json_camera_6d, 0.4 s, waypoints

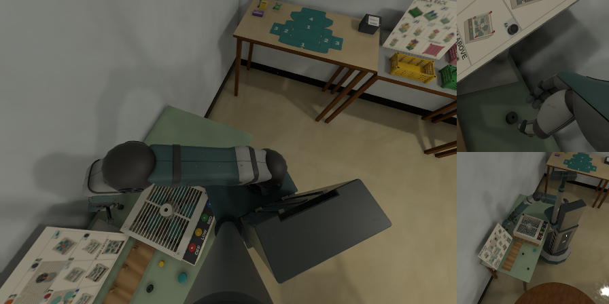R -543 254 709, 0 36 93, -99 12 -4, 33, tips 15 23 124, 24 71 125, 6 71 125. Base. Camera 1573, 0 -36 -93
{"arm": {"position": [-0.543, 0.254, 0.709], "rotation": [0.127, 0.925, -0.359, -0.992, 0.119, -0.043], "gripper": 0.033, "thumb": [0.015, 0.023, 0.124], "index": [0.024, 0.071, 0.125], "middle": [0.006, 0.071, 0.125]}, "base": [0.000, 0.000, 0.000]}

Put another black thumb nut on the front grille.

{"arm": {"position": [-0.551, 0.279, 0.770], "rotation": [0.127, 0.925, -0.359, -0.992, 0.119, -0.043], "gripper": 0.034, "thumb": [0.015, 0.023, 0.124], "index": [0.024, 0.071, 0.126], "middle": [0.006, 0.072, 0.125]}, "base": [0.000, 0.000, 0.000]}
